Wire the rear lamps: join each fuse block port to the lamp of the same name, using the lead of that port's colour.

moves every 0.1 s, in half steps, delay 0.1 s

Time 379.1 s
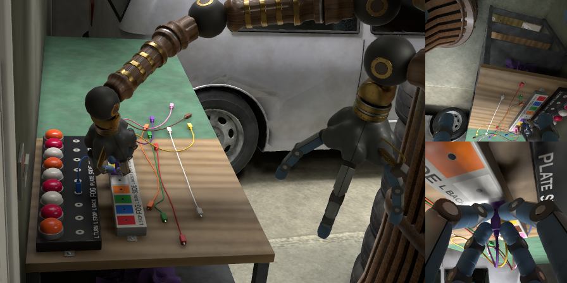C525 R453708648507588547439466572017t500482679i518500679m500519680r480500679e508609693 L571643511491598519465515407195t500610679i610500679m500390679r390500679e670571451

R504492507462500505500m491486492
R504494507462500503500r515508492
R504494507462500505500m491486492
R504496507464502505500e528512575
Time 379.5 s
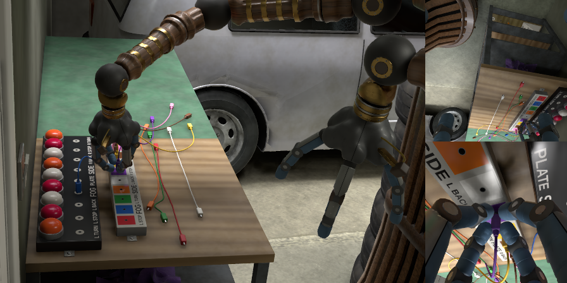C525 R453707648503598522440484578017t500482679i518500679m500519679r480500680e513610713 L571643512491598519465515407195t500610679i610500679m500390679r390500679e670571451

R502496508468500504500m491485492r516508491
R501496506478500503500
hold
Rm490485492r517509491
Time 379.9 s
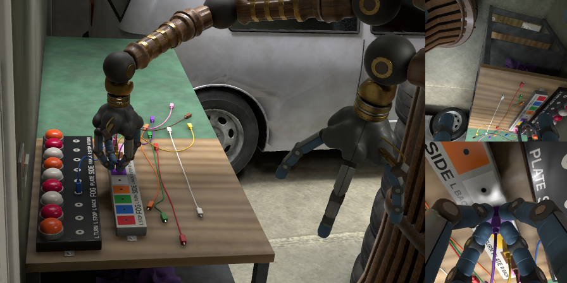C525 R453707649500600506440496580016t500482679i518500679m501518679r480500680e518612723 L571642512491598519465515407195t500610679i610500679m500390679r390500679e670571451

hold
hold
Rr518509490
R503498503498500500500
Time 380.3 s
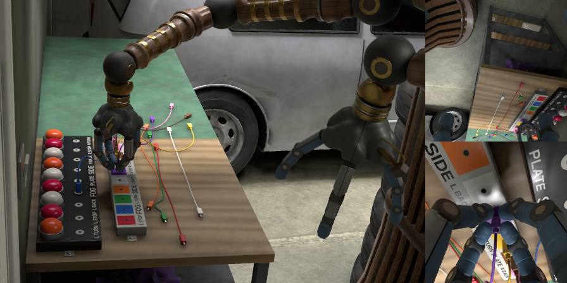C525 R453707649501600506440495580017t500482679i518500679m501519679r481500680e518612723 L571643512491598519465515407195t500610679i610500679m500390679r390500679e670571451

R503500505
R503500505
R503500505
R501502506m489484491r518509489
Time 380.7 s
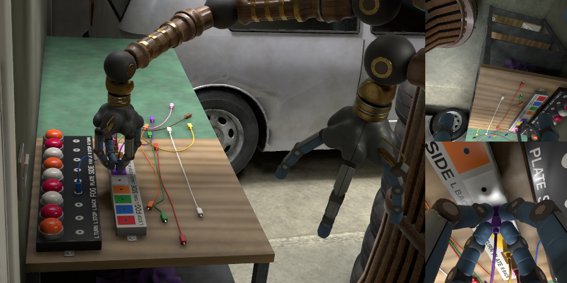C525 R453707649500600505440496580016t500482679i518500679m501518679r481500679e518612724 L571643512491598519465515407195t500610679i610500679m500390679r390500679e670571451

R499504504
R499504502m488485491r518509489
R502504500r518510490
R504506499
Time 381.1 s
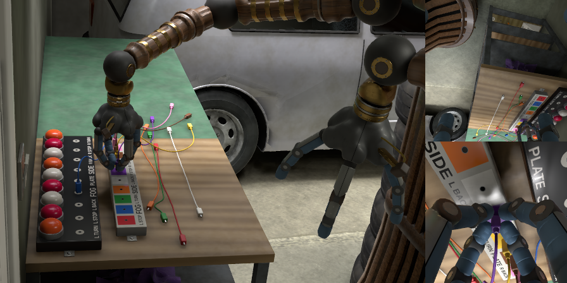C525 R453707649501600506440496580015t500482679i518500679m501517678r482498679e518612724 L571643512491598519465515407195t500610679i610500679m500390679r390500679e670571451

Rm487485492r518511490
R502508500
hold
R502508501m486485491r517512490
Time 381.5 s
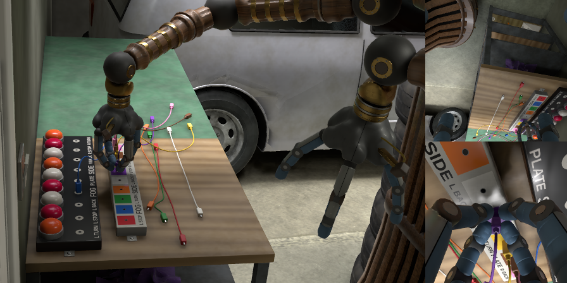C525 R453708649500600506440496580016t500482679i518500679m501518679r483498678e518613723 L571643512491598519465515407195t500610679i610500679m500390679r390500679e670571451

R502506501
R503506503
R501506504r516513491
R501508504
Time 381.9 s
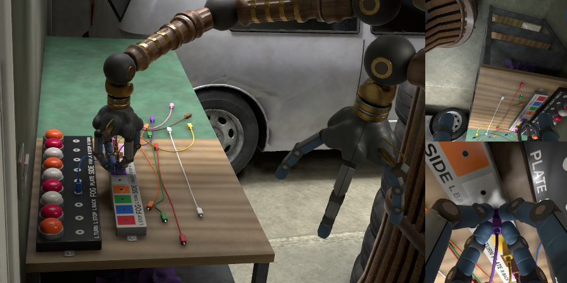C525 R453708649500600506440496580017t500482679i518500679m501519679r484498678e518613723 L571643512491598519465515407195t500610679i610500679m500390679r390500679e670571451

Rm485483490r515513492
R503508503r515514492
R503510503r514514492
Rr514514492
Rr514515493
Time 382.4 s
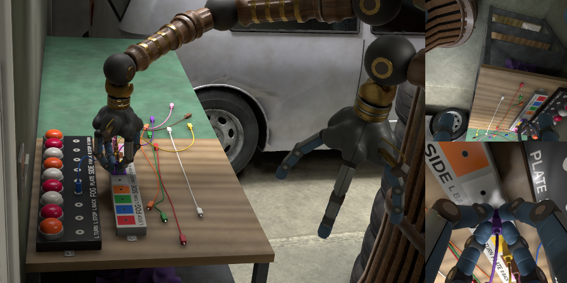C525 R453708649500600506440496580017t500482679i518500679m501519679r484498678e518613723 L571643511491598519465515407195t500610679i610500679m500390679r390500679e670571451

Rr513515493
Rm484482490
Rm484482489
R504508507r513516493
R504510507
R502512508r512517493
Rm484482489
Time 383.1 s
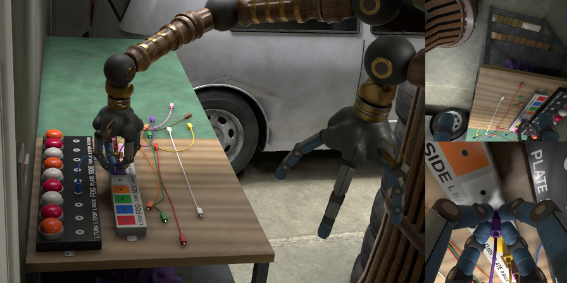C525 R453710649500600506440496580017t500482679i518500679m500519679r481499680e518614723 L571643512491598519465515407195t500610679i610500679m500390679r390500679e670571451

R503504505
Rr515516490
R503502503r516516490
Rm486481489
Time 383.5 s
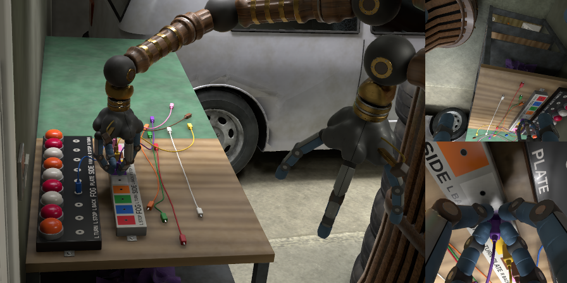C525 R453710649500600505440496580017t500482679i518500679m499519679r480499680e518614723 L571643511491598519465515407195t500610679i610500679m500390679r390500679e670571451

Rr516517489
Rt500498500i502500500m486483489r514517489
R502504500t500492500i508500500m486490490r508517490
R501508494t500487500i513500500m486498491r501517491
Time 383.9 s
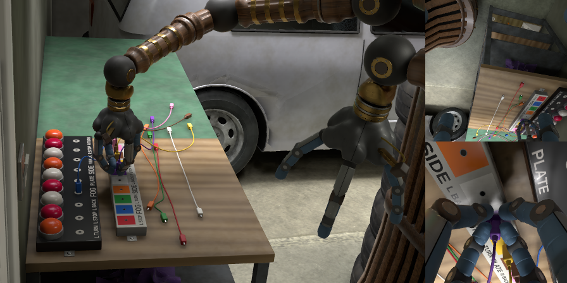C525 R453710649500600505440496580019t500479679i520500678m499519678r479501679e518615723 L571643512491598519465515407195t500610679i610500679m500390679r390500679e670571451

R501506494t500487500i514500500m486503492r497516491
R501502496m489503494r497513493
R501498498t500496500m490502496r499511495
R502496500m491502498r500505498
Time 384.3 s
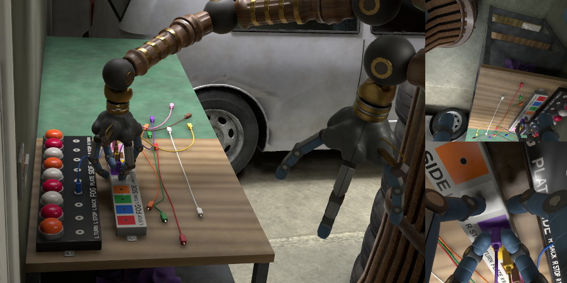C525 R453711647501600505440496580040t500468678i533500678m493528674r469511674e518615722 L571643511491598519465515407195t500610679i610500679m500390679r390500679e670571451

R502496500t500497501m492501499r501502499
R502494500m494501501r501500501
R502490500m496501501r502499501
R502488500t500501500m498501502r502498502
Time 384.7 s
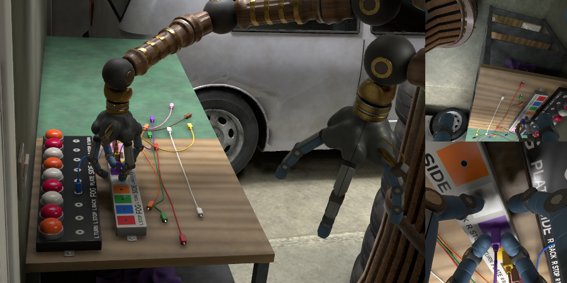C525 R453711647501600505440496580046t500466679i534500679m490531675r467511675e518615721 L571643512491598519465515407195t500610679i610500679m500390679r390500679e670571451

R502490500t500501500m500500502r502497502
Rm502500502r502496502
Rm503500502r501496502
Rm504500501r499494501
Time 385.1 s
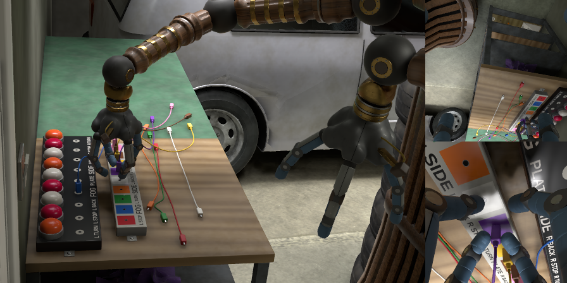C525 R453709646501600505440496580047t500466679i534500679m491533678r468506678e517615721 L571643512491598519465515407195t500610679i610500679m500390679r390500679e670571451

Rm508501501r498494501
R503490503494498499500m508501501
R503478503486494501500e510496524
R503456505480490503500e519490543
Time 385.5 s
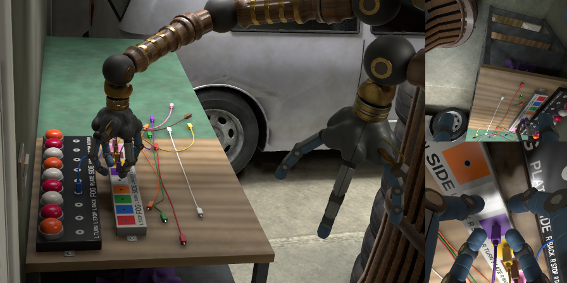C525 R453707646500600501439500579047t500467679i534500679m499534679r467500679e519614724 L571643511491598519465515407195t500610679i610500679m500390679r390500679e670571451

R509438504476488502500e525490552
R533436500473488500500
R558444494473488500500
R580468491473488500500e553526566
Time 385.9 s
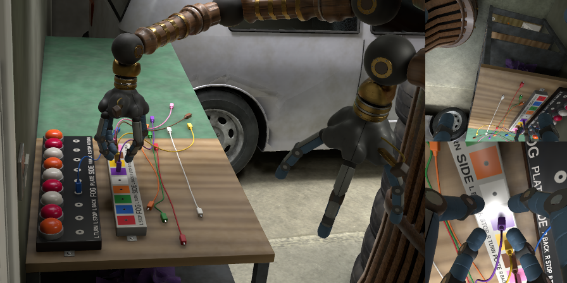C525 R460694645499598482432513572048t500467679i534500679m500534679r467500679e526614738 L571643512491598519465515407195t500610679i610500679m500390679r390500679e670571451

R592492488473488500500e561538564
R596510487473488498500e564552554
R596516487472488496500e567560546
R596520487474488496500e571562540
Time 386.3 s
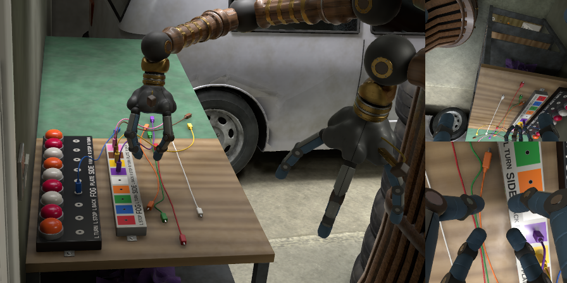C525 R480695641502593463426526562048t500467679i534500679m500534679r467500679e541623751 L571643512491598519465515407195t500610679i610500679m500390679r390500679e670571451

R593524486474488496500e574564534
R591526486472488496500e574564527
R587530487474488494500e575562523
R572530491474488494500e567558513
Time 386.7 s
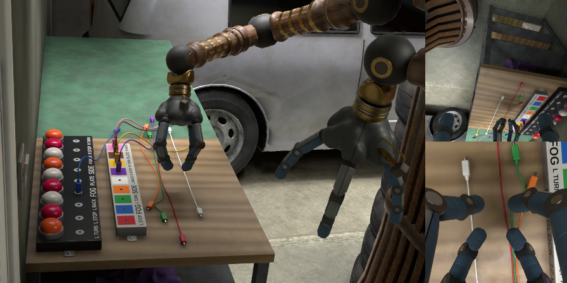C525 R499700637508584446421538549048t500467679i534500679m500534679r467500679e558637758 L571643512491598519465515407195t500610679i610500679m500390679r390500679e670571451

R554530493476488493500
R532526496480490494500
R512520499487494497500
R504512501493498498500
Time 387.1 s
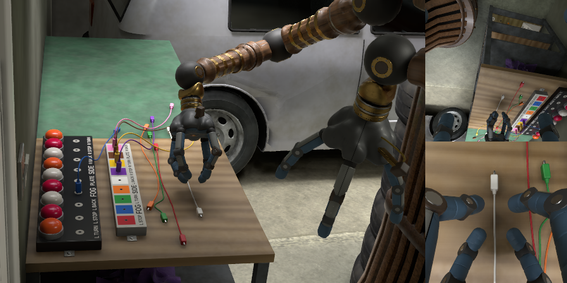C525 R507705636514575435420547537048t500467679i534500679m500534679r467500679e568646758 L571643512491598519465515407195t500610679i610500679m500390679r390500679e670571451

hold
hold
hold
hold
R508510471498498500500t500505500i496500500m500494500r505500500
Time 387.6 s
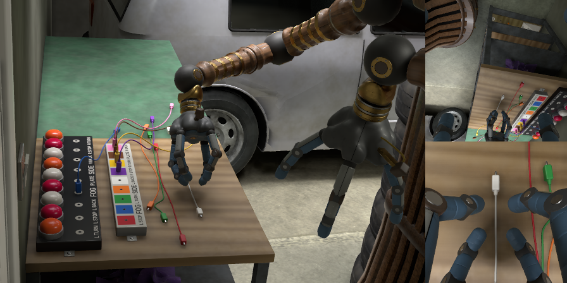C525 R507706636515574435420548536048t500467679i534500679m500534679r467500679e568647758 L571643512491598519465515407195t500610679i610500679m500390679r390500679e670571451

R516524439496498499500
R521530425494500499500t500505500i496500501m500494500r505500500
R519530432494502499500t500505500i496500500m500494499r505500500e489532464
R515530451t500505500i495500500m500494500r505500500
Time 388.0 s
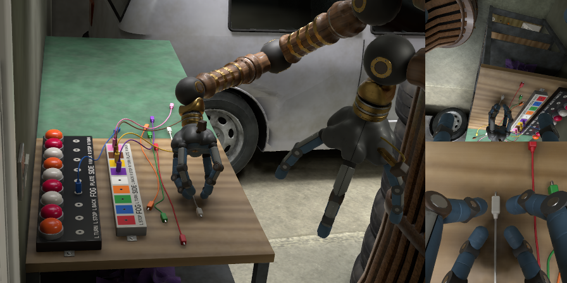C525 R510711623515572432420549534036t500472679i530500679m500528679r472500679e566652752 L571643512491598519465515407195t500610679i610500679m500390679r390500679e670571451

R509528471t500505500i494500500m500494500r505500500
R505520488t500506500i495500500m500495500r506500500
R503512497t500505500i494500500m500494500r506500500
R502506501t500506500i494500500m500494500r501500500
